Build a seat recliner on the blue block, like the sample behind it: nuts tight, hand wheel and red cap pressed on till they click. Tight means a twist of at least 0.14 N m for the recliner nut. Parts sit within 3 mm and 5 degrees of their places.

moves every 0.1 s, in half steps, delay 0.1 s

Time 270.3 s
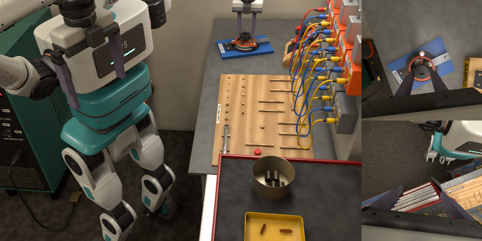C541 R444629425500600500564500577128e376591415 L560723641499600500598501479048e486649635

hold
hold
L502502501
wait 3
L500500500
hold
hold
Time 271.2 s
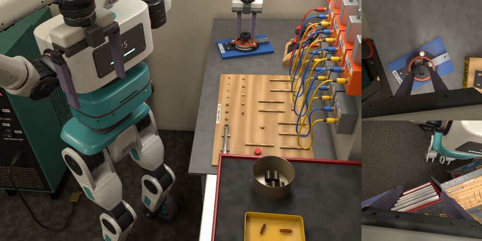C541 R444629425500600500564500577128e376591415 L560723641499600500598501479048e485649635

hold
L500500500500500500510
L500500500500500500509
hold
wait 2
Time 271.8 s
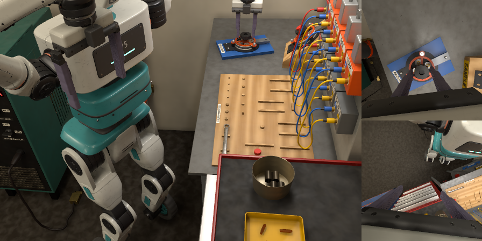C541 R444629425500600500564500577128e376591415 L559723641499600500598501479057e485649635

hold
L500484500
L500470493500500500476
L496472466
L494476436
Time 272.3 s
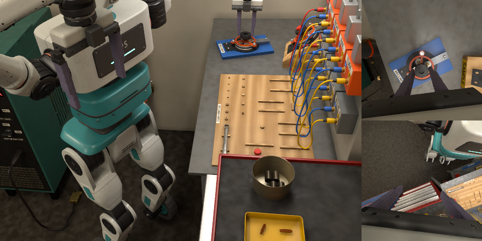C541 R445629425500600500564500577128e376591415 L559720640499600500598501479047e485648635

L491476405
L490478366
L490490381e514506493
L493502409
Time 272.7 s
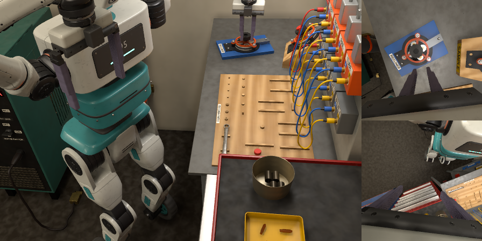C541 R444629424500600500564500577128e376591415 L558716619500600501598500479033e485647635

L496504456
hold
hold
hold
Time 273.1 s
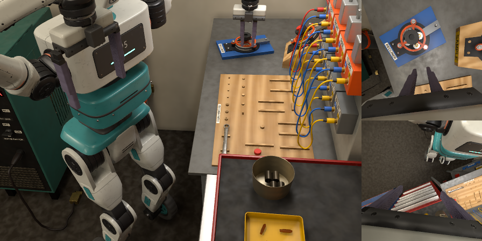C541 R444629425500600500564500577128e376591415 L557716611500600500598500479033e487648635

L501502496
L497502472
L494502443
L492504418500498500500
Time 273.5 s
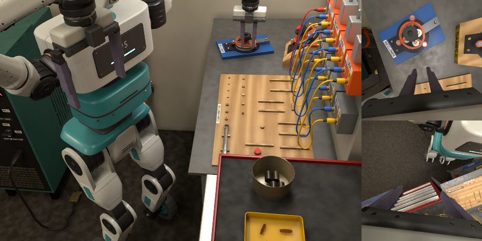C541 R444629425500600500564500577128e376591415 L557717606500600500598500479033e487648634

L492506401
L492508394500498500500
L492508394
L492506394
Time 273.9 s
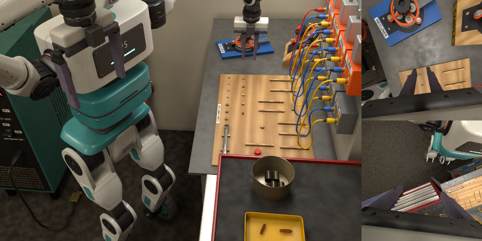C541 R444629425500600500564500577128e376591415 L556718584500600501598500481033e496647631

L492506394
L492508394500498500500
L492508394
L492506394497498501500
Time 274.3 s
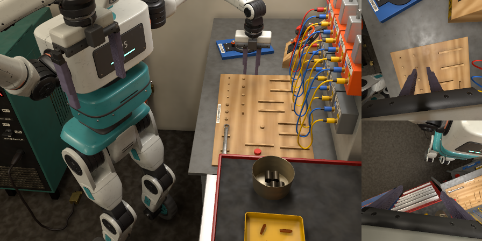C541 R444629425500600500564500577128e376591415 L554720558500600501598500482033e514647620

L490506395
L490506395
L492506394500498500500e562500421
Re499498497 L492508394e556496415
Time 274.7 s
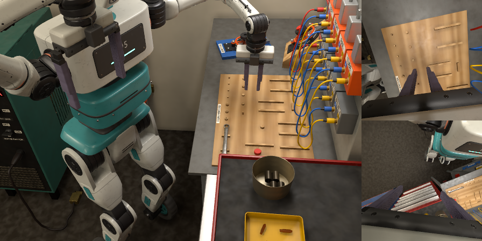C541 R444629425500600500564500577128e376591415 L553721537499600501598501483033e525649609

L492508394498498499500e550500411
L492506394e542506408
L490506395e535502408
L490506395
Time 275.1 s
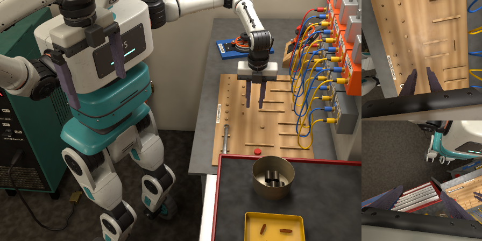C541 R444629425500600500564500577128e376591415 L551723513500600501599501484033e537649589

L492506394498498499500
L492508394
L492510396
L491510398498498499500
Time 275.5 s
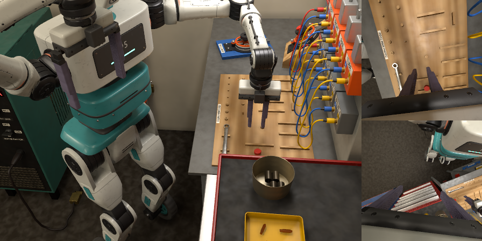C541 R444629425500600500564500577128e376591415 L549725489500600501599501485033e543650566

L491512405
L494516429
L498518456e492504458
L502512479
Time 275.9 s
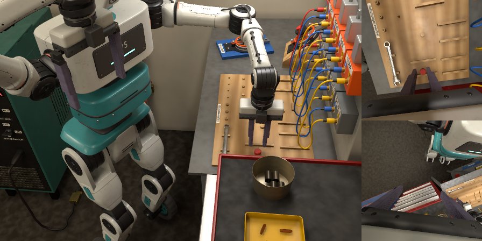C541 R444629425500600500564500577128e376591415 L548728470499600501599501486033e541653544

hold
hold
hold
L500500500500498500500
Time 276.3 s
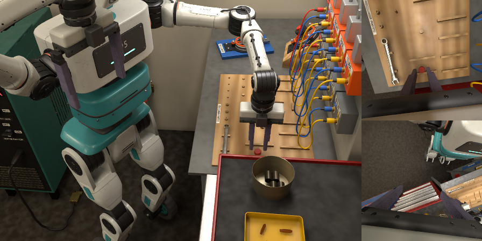C541 R444629425500600500564500577128e376591415 L548729469500600500599500486033e541653543

hold
hold
L501510498
L499518497
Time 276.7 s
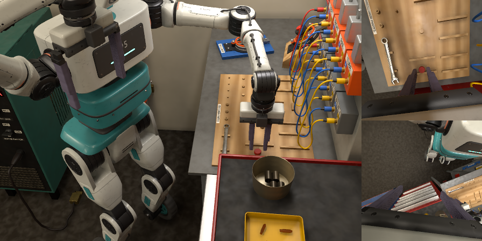C541 R444629425500600500564500577128e376591415 L548729469500600500599500487033e541653543

L499522497
L501520498
hold
L500502500
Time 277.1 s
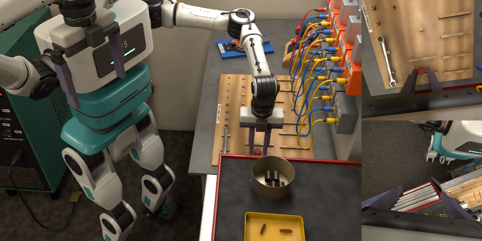C541 R444629425500600500564500577128e376591415 L548733469500600501599500487033e541655542

L500500500498500499467
hold
hold
hold
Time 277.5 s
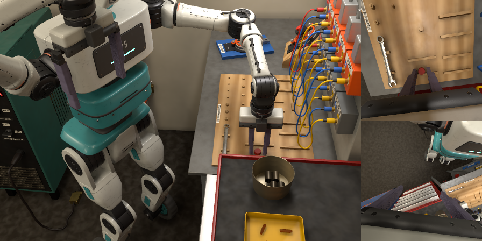C541 R444629425500600500564500577128e376591415 L548733469500600500599500487033e541655543

hold
hold
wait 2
L499470504
L501440513
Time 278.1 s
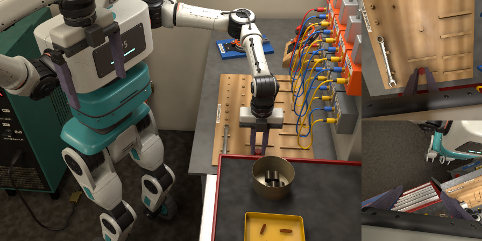C541 R444629425500600500564500577128e376591415 L548733469500600500599500487022e541655543

L503426535502502501500
L504426563e512462561
L508442585e510470583
L508466599e504484599
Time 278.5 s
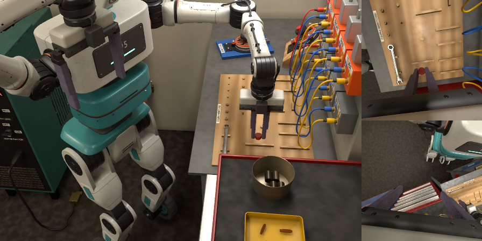C541 R444629425500600500564500577128e376591415 L549718477501600500599499486022e542648552

L508484606e497492606
L508494611e490500606
L508500611e481502605
L509502609e474502600
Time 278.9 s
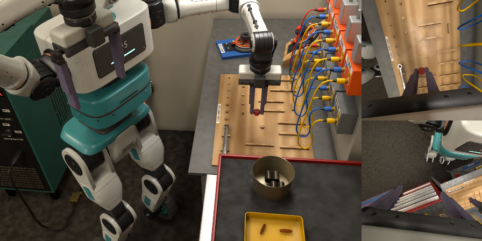C541 R444629425500600500564500577128e376591415 L550713500500600500599499486022e541646575

L509500609e465502599
L509500609e459504598
L509500609e451504592
L510502608502502501500e445502586
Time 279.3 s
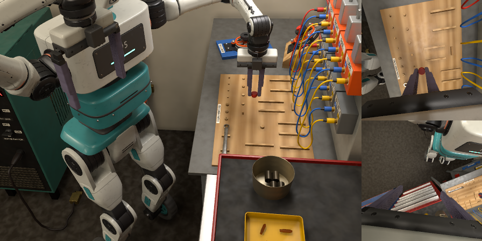C541 R444629425500600500564500577128e376591415 L552713527500600500599500486022e530647602

L510500608
L507500608
L507500608
L510500608
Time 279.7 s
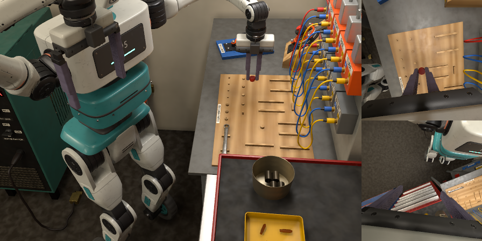C541 R444629425500600500564500577128e376591415 L554714551500600500599500485022e515647619

L510500608
L509500609e430506544
L509500609e433508535
L509500609e437504533
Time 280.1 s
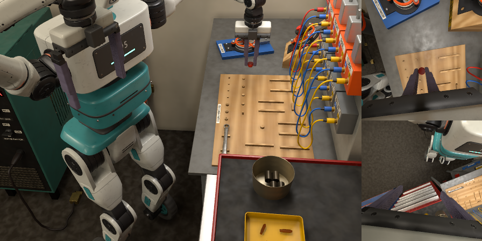C541 R444629425500600500564500577128e376591415 L555714576500600500599500485022e500648629

L510500608e445502526
L510500608e451506520
L510500608
L509500609
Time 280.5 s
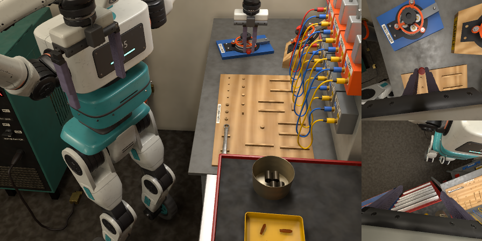C541 R444629425500600500564500577128e376591415 L557713600500600499599500485022e489649634

L509500609501502498500
L510500608
L510504605e491502503
L510508598e497504501
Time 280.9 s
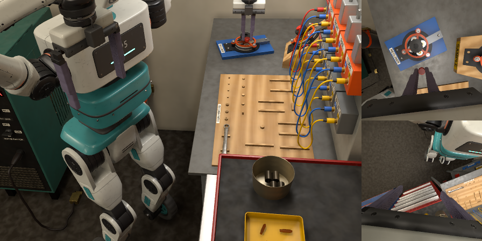C541 R444629425500600500564500577128e376591415 L558713621500600499599500484022e484648635

L508512575e503504499
L504514548
L502510523
hold
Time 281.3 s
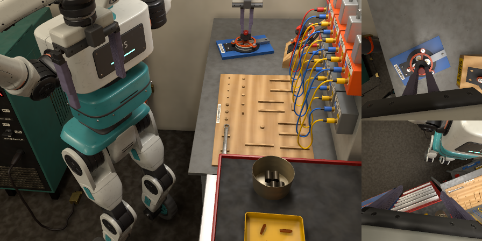C541 R444629425500600500564500577128e376591415 L559716639500600500599500484022e484649635

hold
hold
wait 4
L503502502
L503504502
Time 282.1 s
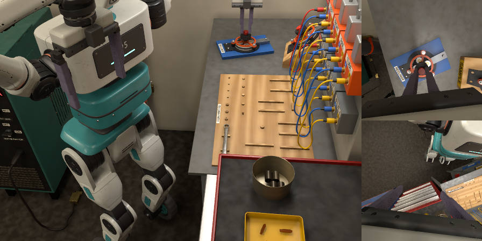C541 R444629425500600500564500577128e376591415 L559716639500600500599500484022e484649635

L502508501
L500508500
L500508500
hold
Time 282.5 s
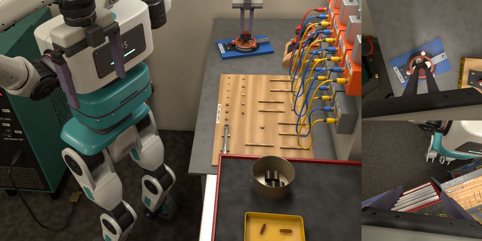C541 R444629425500600500564500577128e376591415 L560718640500600500599500484022e485649635

L500502500
hold
hold
hold
L500504500
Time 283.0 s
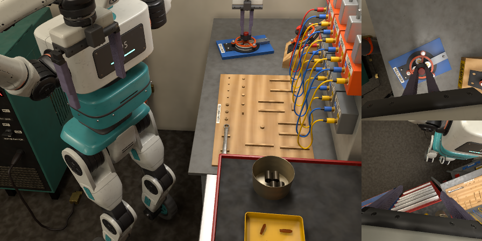C541 R444629425500600500564500577128e376591415 L560718640500600500599500484022e485649635

L500508500
L501510498
L501514498
L501518498
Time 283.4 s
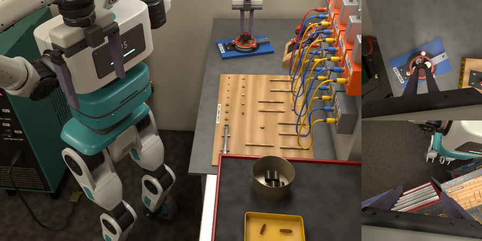C541 R444629424500600500564500577128e376591415 L560719640500600500599500484022e485649635

L501520498
L501524498
L501530498
L500534500
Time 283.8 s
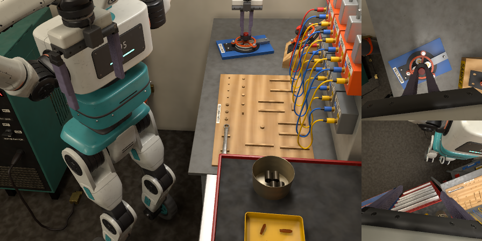C541 R444629424500600500564500577128e376591415 L560719639501600501599499484022e485649635

L503504502499500502500
hold
L503504499
hold
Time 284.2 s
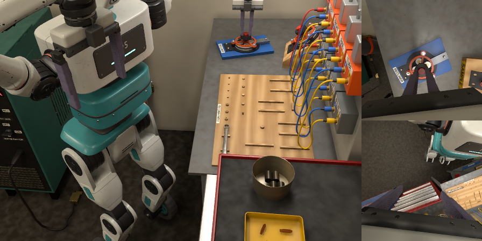C541 R444629425500600500564500577128e376591415 L560719639500600500599500484022e485649635

hold
hold
L500502500
L501500503500502500500
hold
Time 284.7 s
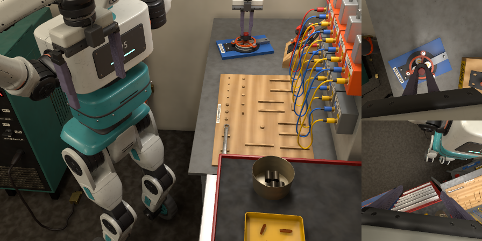C541 R444629425500600500564500577128e376591415 L560719639500600500599500484022e485649635

L501500506
hold
hold
hold
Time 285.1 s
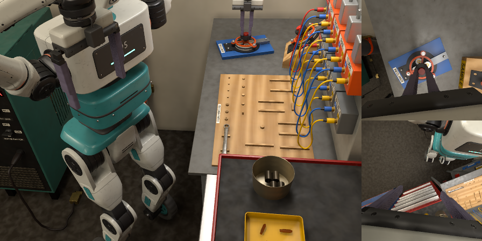C541 R444629425500600500564500577128e376591415 L560719640500600500599500483022e485649635

hold
hold
L500500507
L501500510
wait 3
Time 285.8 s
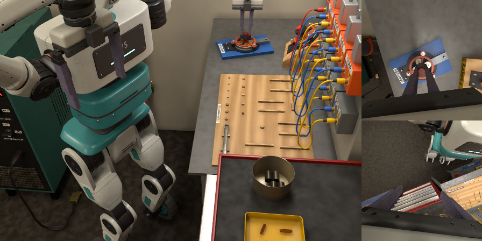C541 R444629425500600500564500577128e376591415 L560719640500600499599500483022e485649635

hold
hold
L500500500500500500500
hold
hold
hold
L500500500500500500510
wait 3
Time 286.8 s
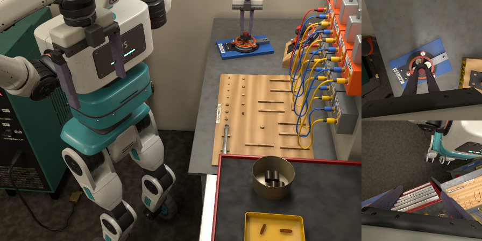C541 R444629425500600500564500577128e376591415 L560719640500600499599500483032e485649635

hold
hold
L496476499
L488450497503498499537
L472436481
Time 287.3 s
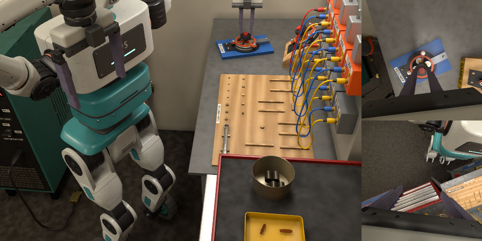C541 R445629425500600500564500577128e376591415 L559716640500600500599500484032e485649635

L457430467500500500500
L452432463
L457442464
L468458472e474476502
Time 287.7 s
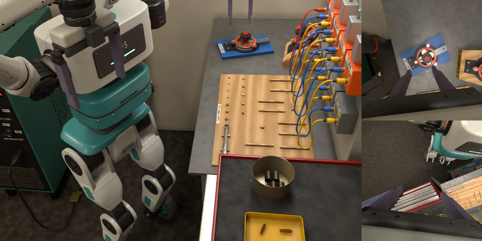C541 R444629425500600500564500577128e376591415 L550701633501600501599499484069e477646637

L478472483e483468501
L488486489e496480499
hold
hold
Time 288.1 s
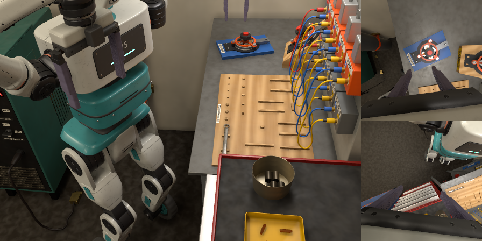C541 R444629425500600500564500577128e376591415 L546695630500600501599500484069e473641637

hold
hold
L500500500
hold
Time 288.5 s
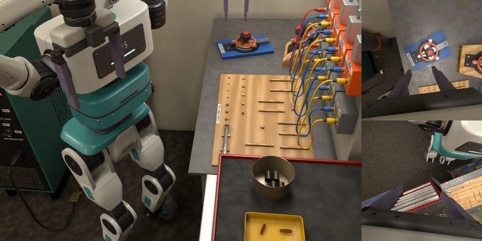C541 R444629425500600500564500577128e376591415 L546695630500600500599500484069e473641637

hold
hold
hold
hold
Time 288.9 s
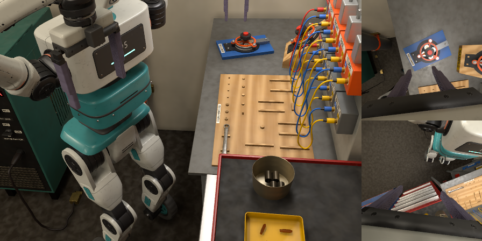C541 R444629425500600500564500577128e376591415 L546695630500600500599500484069e473641637

done
